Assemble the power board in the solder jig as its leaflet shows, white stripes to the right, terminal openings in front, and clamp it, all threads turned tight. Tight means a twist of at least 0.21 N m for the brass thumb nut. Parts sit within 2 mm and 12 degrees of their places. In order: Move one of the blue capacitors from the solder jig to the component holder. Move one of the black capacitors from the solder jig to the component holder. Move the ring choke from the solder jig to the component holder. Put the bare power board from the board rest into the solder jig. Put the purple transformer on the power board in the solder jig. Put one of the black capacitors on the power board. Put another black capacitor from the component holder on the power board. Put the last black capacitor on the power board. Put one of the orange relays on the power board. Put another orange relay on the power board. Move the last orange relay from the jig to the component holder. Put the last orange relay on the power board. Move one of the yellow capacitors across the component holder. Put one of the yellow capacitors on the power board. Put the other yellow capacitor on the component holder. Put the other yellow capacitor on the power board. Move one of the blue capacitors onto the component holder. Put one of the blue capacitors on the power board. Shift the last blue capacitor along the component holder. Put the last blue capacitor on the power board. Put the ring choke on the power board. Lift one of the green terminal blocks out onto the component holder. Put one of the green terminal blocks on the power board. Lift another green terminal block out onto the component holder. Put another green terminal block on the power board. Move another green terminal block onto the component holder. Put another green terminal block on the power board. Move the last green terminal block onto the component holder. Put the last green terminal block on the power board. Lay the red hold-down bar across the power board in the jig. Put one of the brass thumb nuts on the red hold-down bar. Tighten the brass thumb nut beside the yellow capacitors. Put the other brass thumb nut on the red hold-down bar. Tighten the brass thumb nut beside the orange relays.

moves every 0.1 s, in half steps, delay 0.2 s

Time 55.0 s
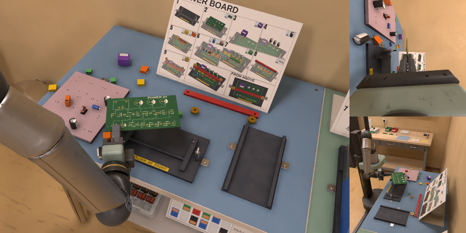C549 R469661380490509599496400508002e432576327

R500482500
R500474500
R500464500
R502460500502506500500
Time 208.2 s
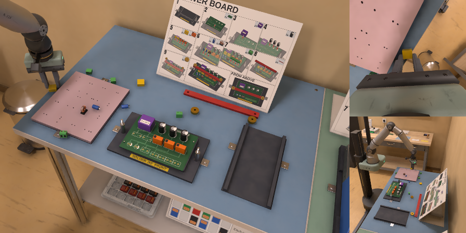C549 R403689445500600500402500480025e378568384

R516474497500498500500
R535476493500494500500
R555480490500492500500
R573484487500492500500
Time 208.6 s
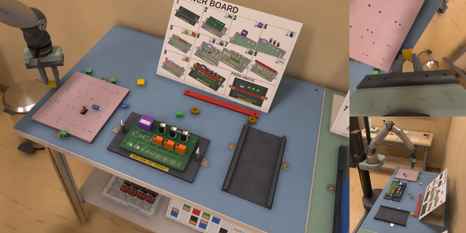C549 R406684445500600500402500478025e379566381

R592490483500490500500
R604494480500490500500
R606498480500490500500
R602504481500490500500
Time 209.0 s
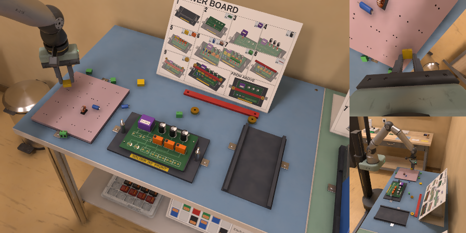C549 R423680441500600500404500471025e388568379

R583508484500490500500
R565510489502492498500
R545512491502494498500
R529514494500496500500
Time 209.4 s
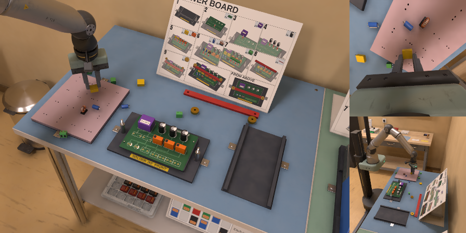C549 R444681438500600500407500464025e399572379

R514514499500496500500
R506510500
R502506498
hold
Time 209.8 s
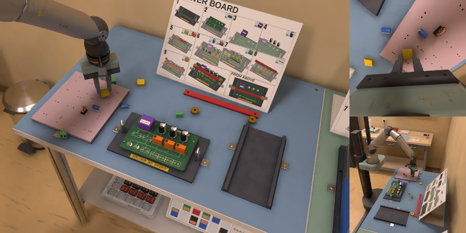C549 R449684437500600500408500461025e402574379

hold
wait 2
R498502500
hold
R500506500
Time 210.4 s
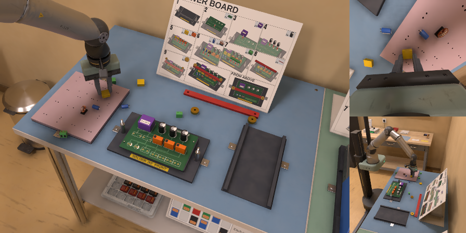C549 R449685436500600500408500461025e402574379

R502508500
R502506500
R500502500
hold
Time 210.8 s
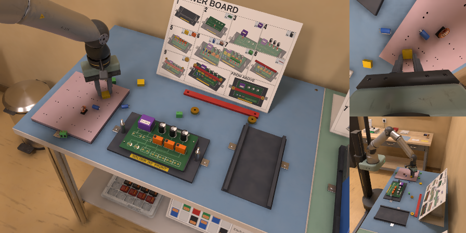C549 R449686436500600500408500461025e402575380

R500502500500500500510
R500502500500500500509
hold
hold
hold
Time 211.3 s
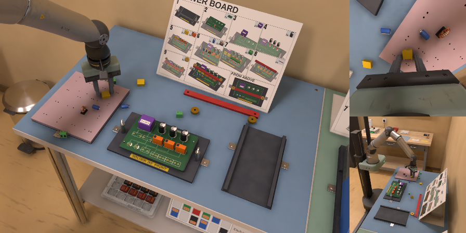C549 R449686436500600500408500461034e402575380

hold
R500494500
R500488500
R500478500502500500500
R500468498508500503500
R500458496519500509500
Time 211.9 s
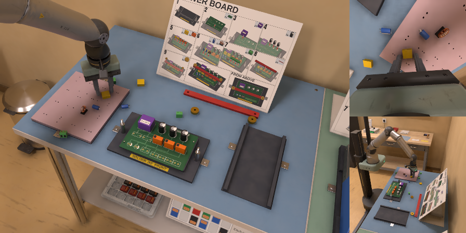C549 R449685436500600501408500461034e402574379

R502452494533500514500
R505466490543500519500e534470424
R505486490549500522505e548486423
R505506492543500519500
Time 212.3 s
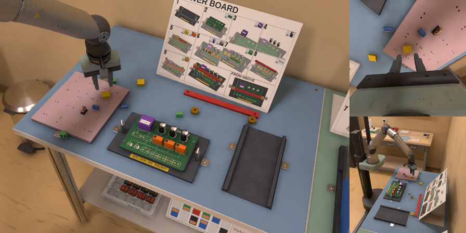C549 R450675435492598519408500461034e406567366

R504516494531500512500
R502518498518500507500
R500514500508500505500
hold
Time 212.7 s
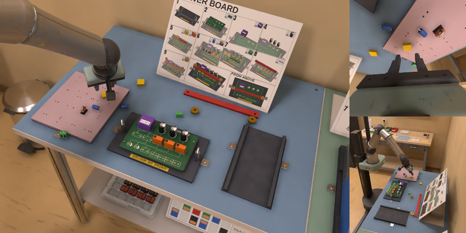C549 R451676434482588543408500461039e414568356

hold
hold
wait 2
R500508498500500498500
R500518498
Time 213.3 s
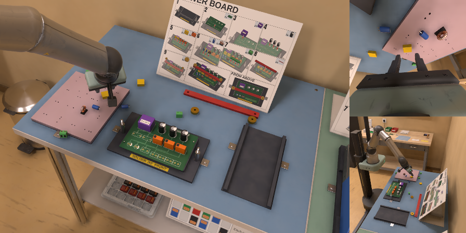C549 R450678434480586546408500461039e416569355

R500526500
R500530502
R500524500
R498514500
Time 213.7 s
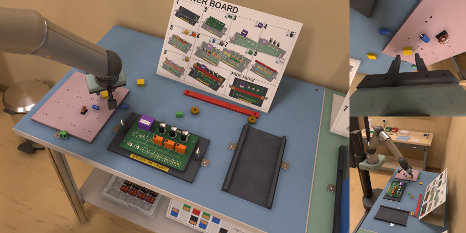C549 R451682434481587546408501461039e419571356

hold
R500502500
R500500500500500500461
hold
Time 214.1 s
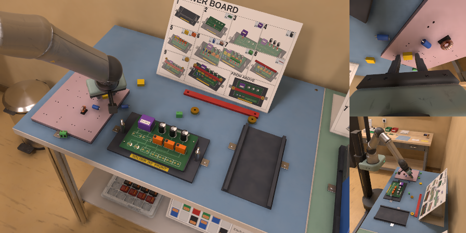C549 R450685434481587546408501461039e420572356

R500500500
hold
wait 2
R500494500500502500500
R500486500500506502500
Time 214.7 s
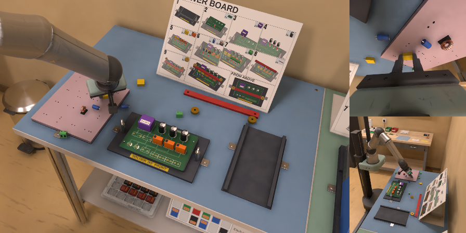C549 R450685434481587546408501461025e420572356

R500476498498514506500
R502466496497524510500
R507452490499542516500
R513444483498558522500
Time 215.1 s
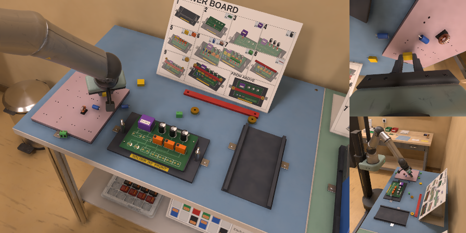C549 R451681434482586547405498469025e418570355

R518446477498566528500
R518454473500570530500
R520464469502570532500
R520470469504568532500
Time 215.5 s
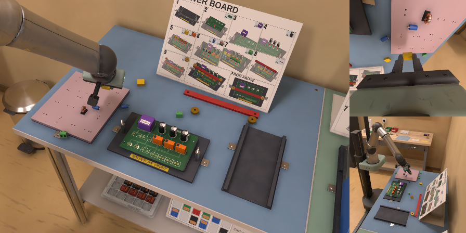C549 R454669429491584553405477520025e408561350

R524476470506568534500
R524478468507568535500
R525484466509568537500
R525488466511566537500
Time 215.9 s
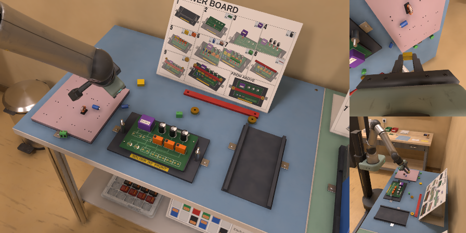C549 R459663422499580559437454562025e403557346

R525492466513564539500
R525494466513564541500
R525496466515562541500
R523500466517562541500
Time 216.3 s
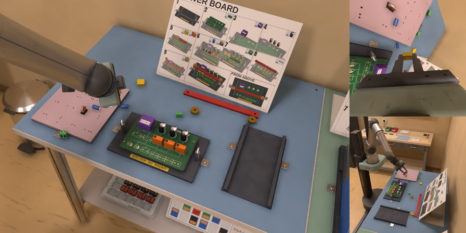C549 R465661414507575565491435576025e402556342

R525502466519560541500
R525506466521558544500
R525510466523558546500
R522514468523556546500
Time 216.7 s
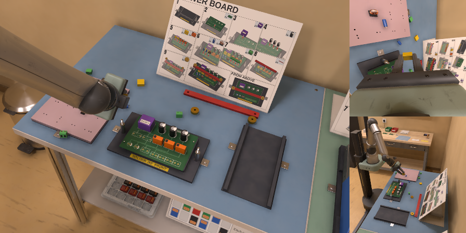C549 R470661406515569570545432557025e403556339

R522516470525554546500
R522520468527554548500
R520526469527552548500
R520532473529550548500
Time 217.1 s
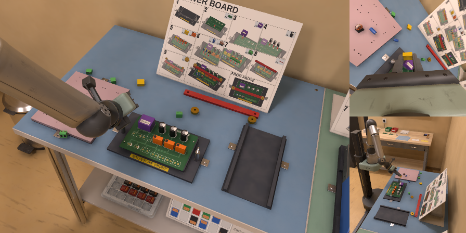C549 R475665399522562575584449517025e408558337

R518540475531550548500
R516544479529546546500
R509542487523534538500
R502536494518522525500
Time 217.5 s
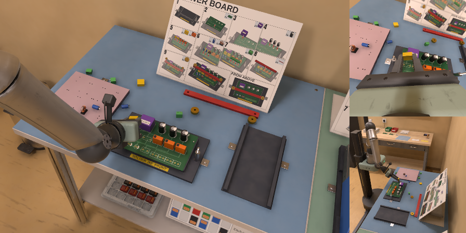C549 R479672394529555578596480479025e414562335

R500526496509512513500
R500518498504504506500
R500508500
R500502500500500500500
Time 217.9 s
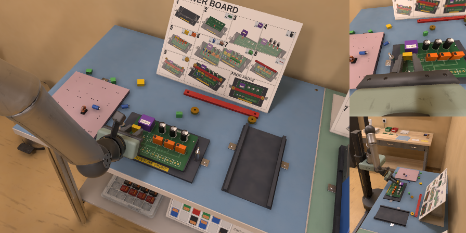C549 R479679393531552580593500463025e422568335

hold
R500500500
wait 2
R502502500502502498500
R502504500
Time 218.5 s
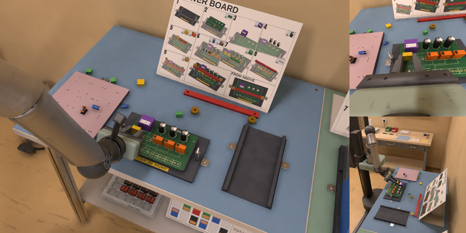C549 R479679393531552580593500463025e423568335

R500506500
R500504500502500500500
R500504500
R500504500
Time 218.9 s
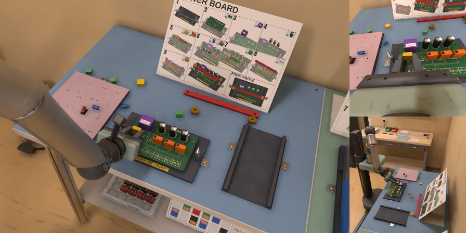C549 R480680393533551580593500462025e424569335

hold
hold
hold
R500502500
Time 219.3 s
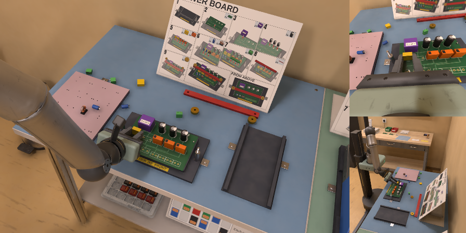C549 R480681393532550580593500462025e424569335

R500504500
R502504500
R500504500
R500502500
R500500500500500500510
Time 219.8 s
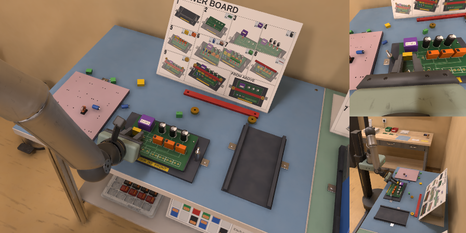C549 R480682393533550580593500462025e425570335

R500500500500500500509
hold
hold
hold
